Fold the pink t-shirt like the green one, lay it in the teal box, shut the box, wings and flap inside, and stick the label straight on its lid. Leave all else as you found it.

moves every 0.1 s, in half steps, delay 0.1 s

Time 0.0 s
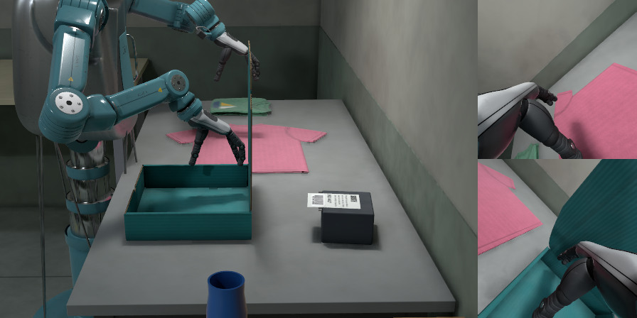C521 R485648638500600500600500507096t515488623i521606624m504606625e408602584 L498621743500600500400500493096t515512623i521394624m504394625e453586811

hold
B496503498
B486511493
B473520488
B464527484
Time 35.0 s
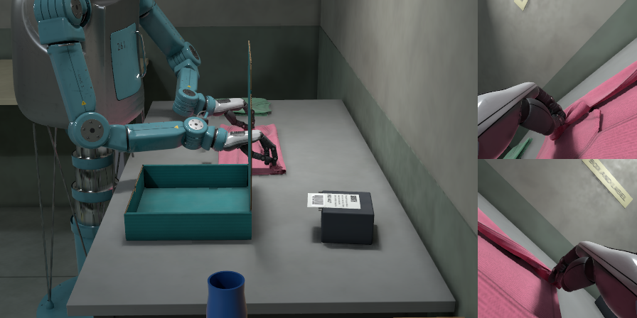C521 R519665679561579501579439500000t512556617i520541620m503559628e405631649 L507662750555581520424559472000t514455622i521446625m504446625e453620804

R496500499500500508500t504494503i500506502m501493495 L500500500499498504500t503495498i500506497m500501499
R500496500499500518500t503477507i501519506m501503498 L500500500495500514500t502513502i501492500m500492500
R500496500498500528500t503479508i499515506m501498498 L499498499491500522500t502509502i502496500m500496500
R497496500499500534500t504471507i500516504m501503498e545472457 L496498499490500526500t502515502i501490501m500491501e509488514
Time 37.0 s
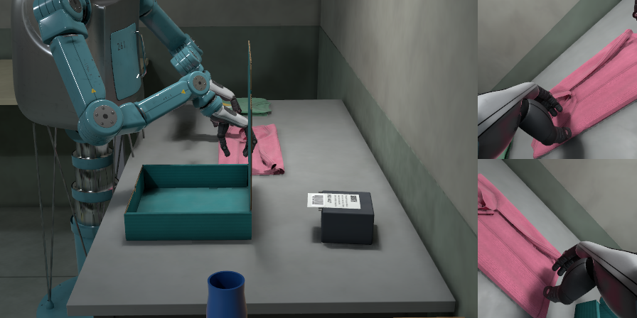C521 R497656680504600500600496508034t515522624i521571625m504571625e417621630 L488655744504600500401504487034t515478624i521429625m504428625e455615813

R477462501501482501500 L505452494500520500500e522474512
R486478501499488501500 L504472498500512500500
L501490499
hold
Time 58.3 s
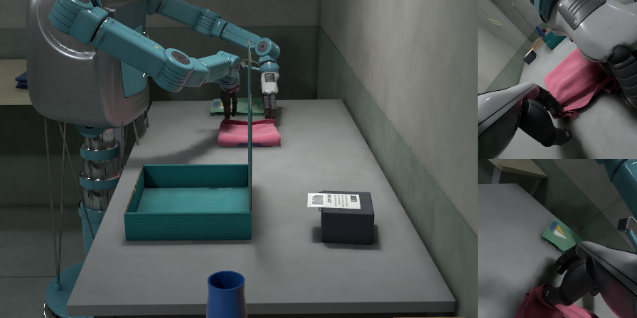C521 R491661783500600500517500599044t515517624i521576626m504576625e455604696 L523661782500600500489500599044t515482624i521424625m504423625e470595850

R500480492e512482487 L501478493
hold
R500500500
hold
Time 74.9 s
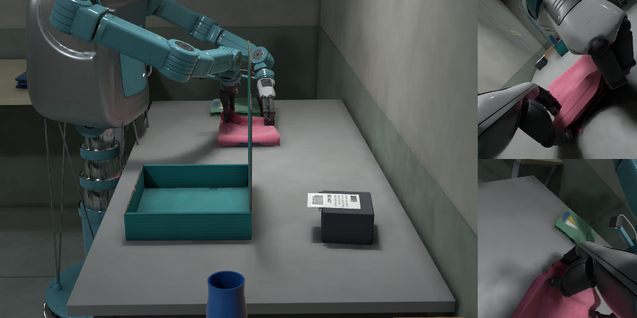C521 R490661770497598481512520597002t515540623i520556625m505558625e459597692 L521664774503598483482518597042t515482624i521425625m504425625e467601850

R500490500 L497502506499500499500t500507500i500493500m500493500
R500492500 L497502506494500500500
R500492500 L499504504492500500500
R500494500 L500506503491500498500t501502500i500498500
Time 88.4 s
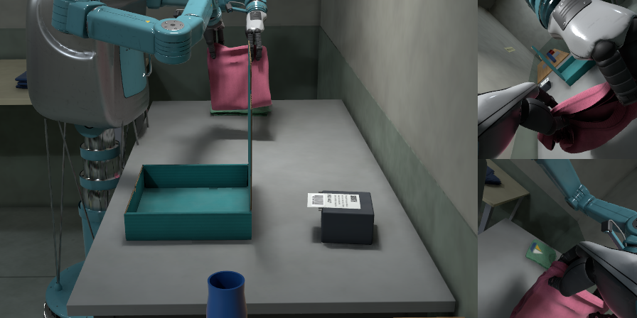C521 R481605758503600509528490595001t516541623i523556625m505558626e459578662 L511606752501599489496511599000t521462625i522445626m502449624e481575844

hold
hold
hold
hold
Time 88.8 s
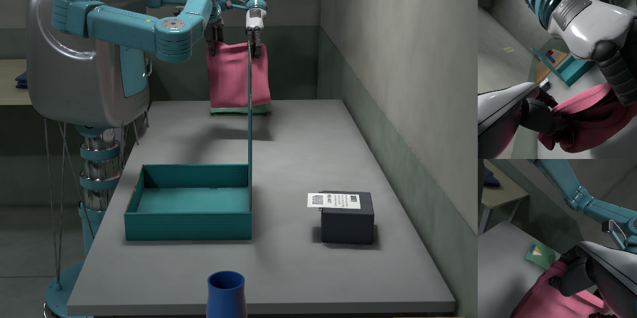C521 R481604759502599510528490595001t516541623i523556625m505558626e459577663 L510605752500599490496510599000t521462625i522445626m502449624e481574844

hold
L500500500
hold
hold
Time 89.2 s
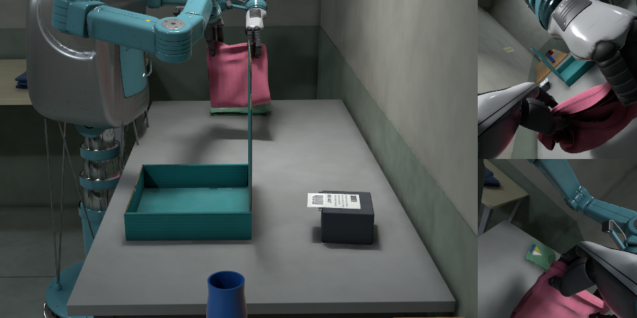C521 R481604759502599510528490595001t516541623i523556625m505558626e459577663 L510605752500599490496510599000t521462625i522445626m502449624e481574844

hold
hold
hold
hold
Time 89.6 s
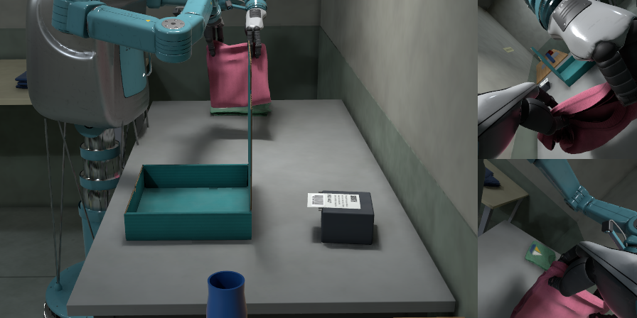C521 R480604759502599510528490595001t516541623i523556625m505558626e459577663 L510605752500599490496510599000t521462625i522445626m502449624e481574844

hold
hold
hold
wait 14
B497495503
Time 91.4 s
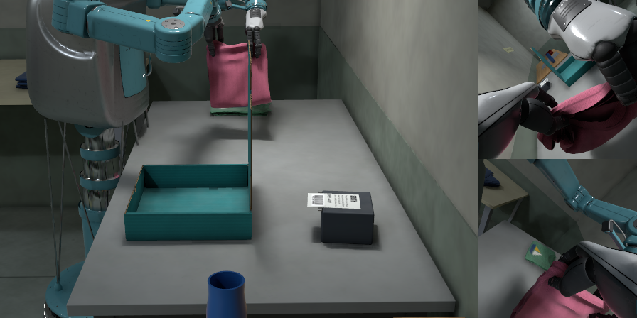C521 R481604759502599510528490595001t516541623i523556625m505558626e459577663 L510605752500599490496510599000t521462625i522445626m503449624e481574844

B491485511
R496500499501500499500 B484473521
R494498497 B478462529
B473455535
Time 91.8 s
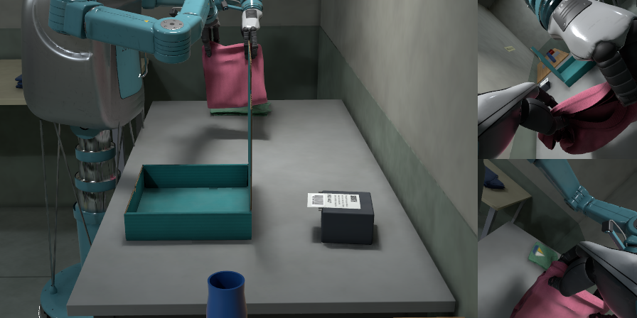C521 R476604757502599510525490596001t516541623i523556625m505558626e457577660 L506605751500599489493511599000t521462625i522445626m503449624e473574842

B471452537
B472452537
B474456534
B479464528
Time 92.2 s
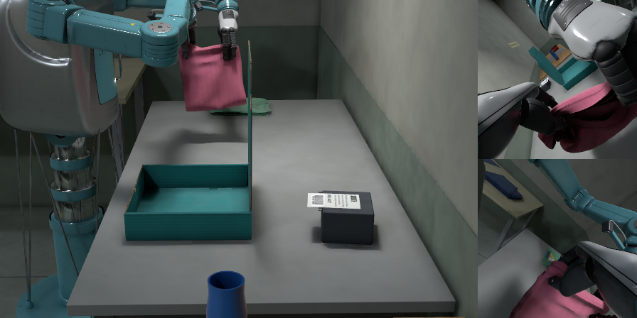C521 R458604748501599511514489598001t516541623i523556625m505558626e451577650 L489605746502599490482511598000t520462625i522445626m503449624e447574832

L501500501 B485475519
B493488510
B499495503
B501492499
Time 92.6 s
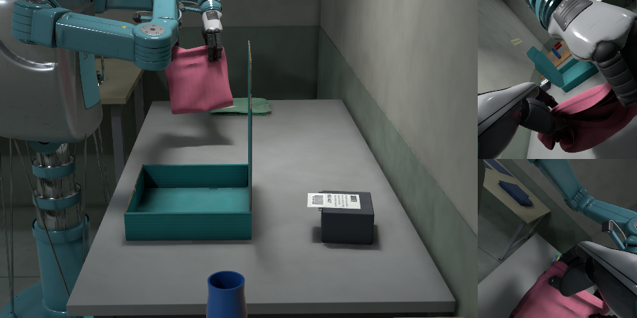C521 R449604742501599511508489599001t516541623i523556625m505558626e449578644 L480605741503599490476510596000t520462625i522445626m502449624e433574826

B500483499
B500472500
B500462501
B500454501
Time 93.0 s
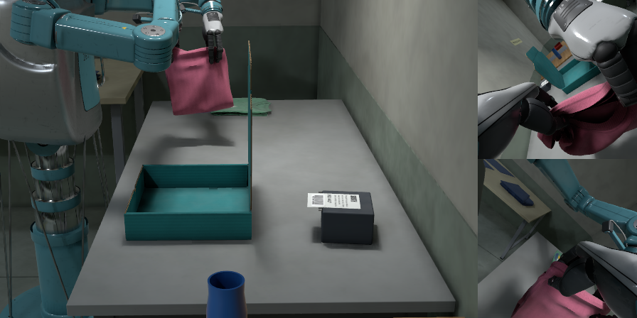C521 R450604736501599511508489599001t516541623i523556625m505558626e449577637 L480605735503599490476511596000t520462625i522445626m502449624e433574818

B499448500
B499443500
B500438501
B500435501
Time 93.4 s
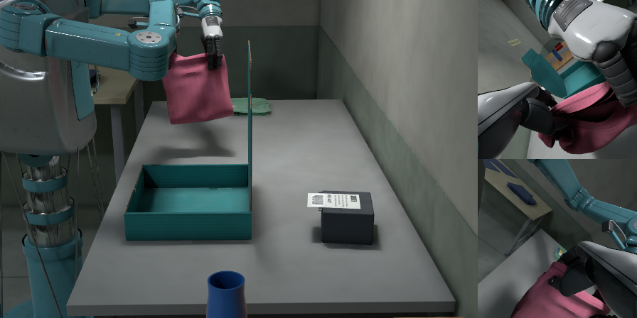C521 R450604713501599511508489599001t516541623i523556625m505558626e449577614 L480605712502599490476511596000t520462625i522445626m502449624e433574796

B500434500
B500434500
B500434501
B500436501
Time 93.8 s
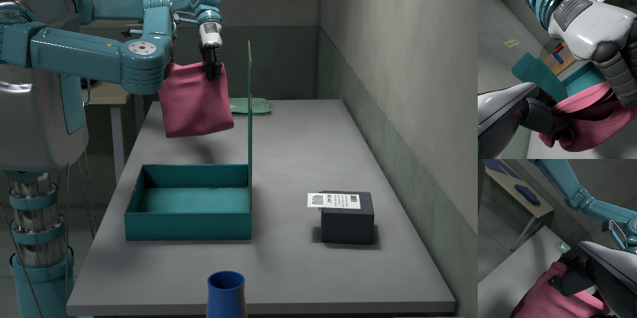C521 R450604683501599511508489599001t516541623i523556625m505558626e450578585 L481605683502599490476510596000t520462625i522445626m502449624e433574766

B500440500
B500445500
B500451501
B500458501
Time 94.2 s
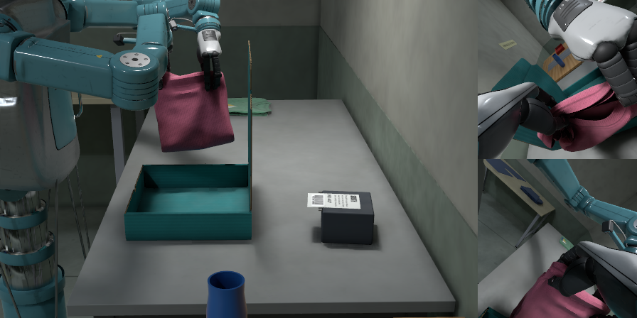C521 R450604656501599511508489599001t516541623i523556625m505558626e450578557 L481605655502599490475510596000t520462625i522445626m502449624e433574739

B500466500
B500475500
B500484500
B500493500
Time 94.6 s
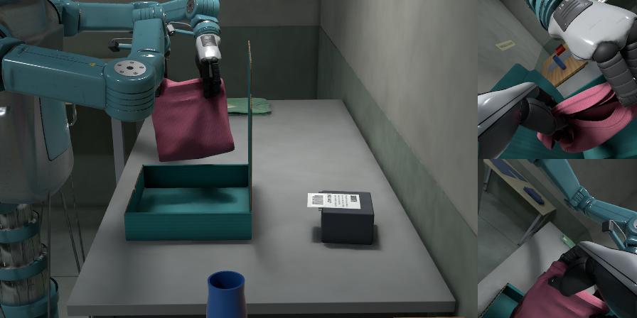C521 R451604640501599511507489599001t516541623i523556625m505558626e450578542 L481605639502599490475510596000t520462625i522445626m502449624e433574724

hold
hold
hold
hold
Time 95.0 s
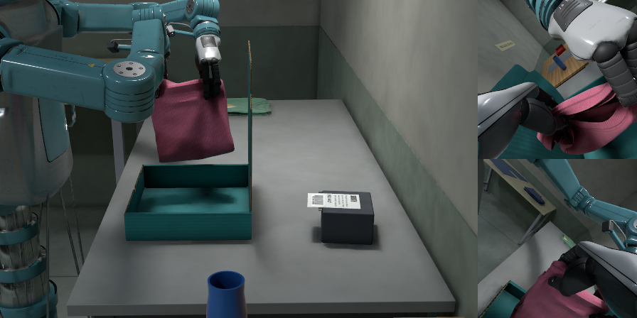C521 R451604639501599511507489599001t516541623i523556625m505558626e450578540 L481605638502599490475510596000t520462625i522445626m502449624e433574722

hold
hold
hold
hold
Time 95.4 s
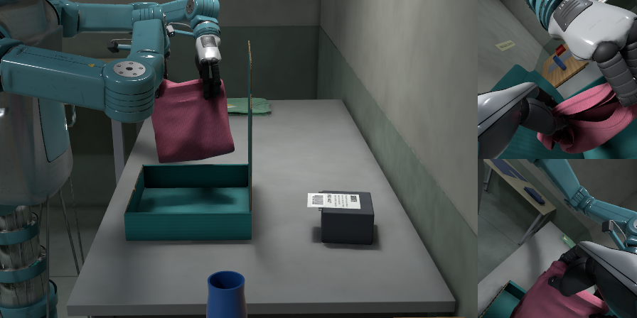C521 R451604639501599511507489599001t516541623i523556625m505558626e450578540 L481605638502599490475510596000t520462625i522445626m502449624e433574722

hold
hold
hold
hold
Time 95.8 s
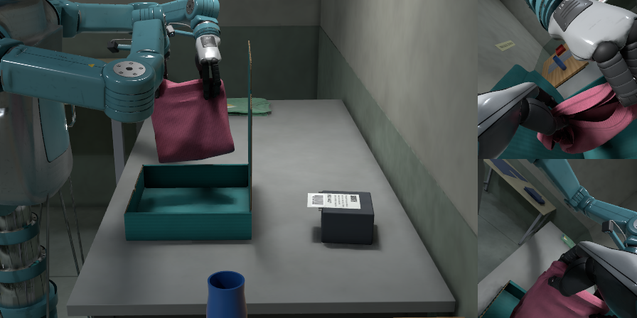C521 R451604639501599511507489599001t516541623i523556625m505558626e450578540 L481605638502599490475510596000t520462625i522445626m502449624e433574722

R503504506 L503506506
R505510513 L506514514
R508518521 L510522522
R511522524 L512528525
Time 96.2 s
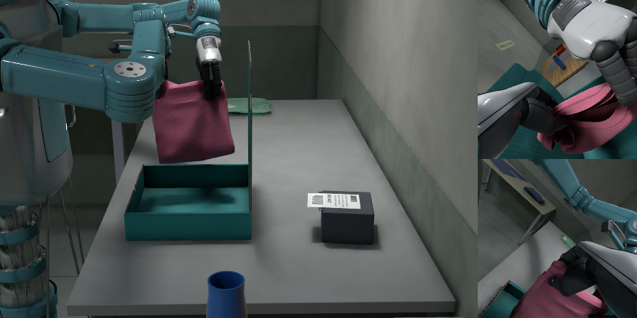C521 R451605640501599511507489599001t516541623i523556625m505558626e450578541 L482606639502599490475510596000t520462625i522445626m502449624e433574722

R511526524503502500500 L511532524503500500500
R510528522 L511534521
R506530517 L508536518
R506530514 L508536515
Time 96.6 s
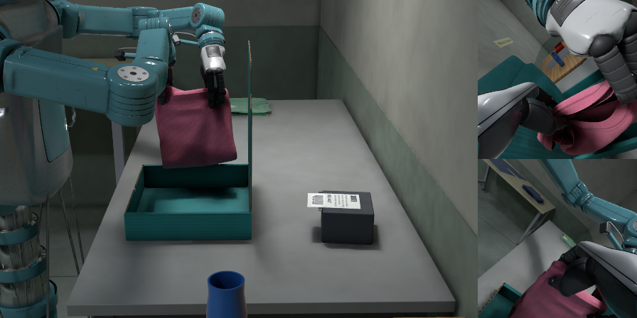C521 R453611645500599512508488599001t516541623i523556625m505558626e450581545 L484613644502600491475509596000t520462625i522445626m502449624e431577724

R505532510 L506536511501500501500
R505532507 L506538508
R503536506503500500500 L503540506503500500500
R503538506 L503542506
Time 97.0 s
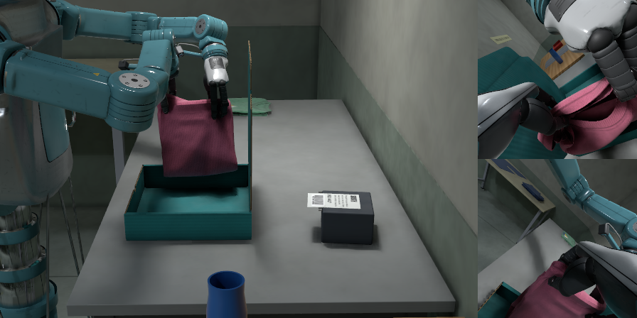C521 R455617647501599512508488599001t516541623i523556625m505558626e450585547 L485621647502600492476509597000t520462625i522445626m502449624e430581724

R503538503 L503542503503500500500
R500538500503500500500 L500542500
R500538494504500498500 L501538493504500501500e505508491
R501538487 L501536487504500501500e509506487
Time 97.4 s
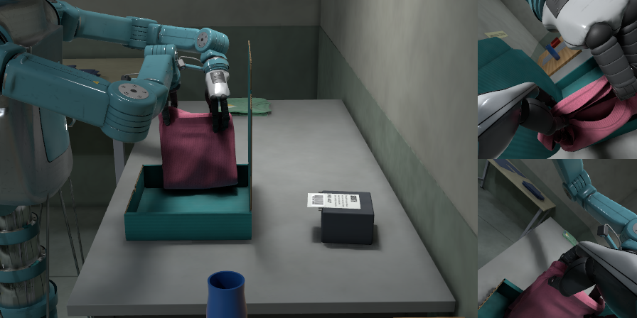C521 R455626648501599514508486599001t516541623i523556625m505558626e448590547 L486630648502600493476507597000t520462625i522445626m502449624e429584723

R501530484 L501528484504500501500
R498522487503500500500 L501520487
L500510494
R500504497500500500500 L499504499
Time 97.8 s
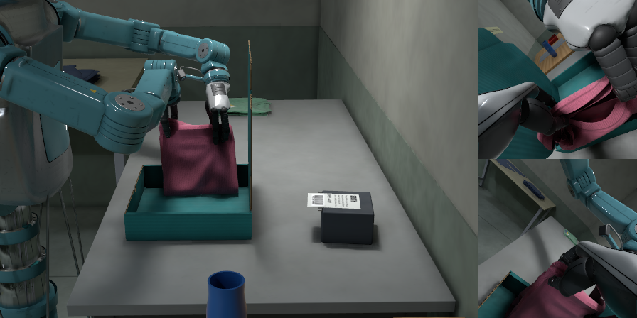C521 R455632646501599515508484598001t516541623i523556625m505558626e446594543 L486636645501600496476504597000t520462625i522445626m503449624e431586720

R500500500 L500500500
hold
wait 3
L501500499
hold
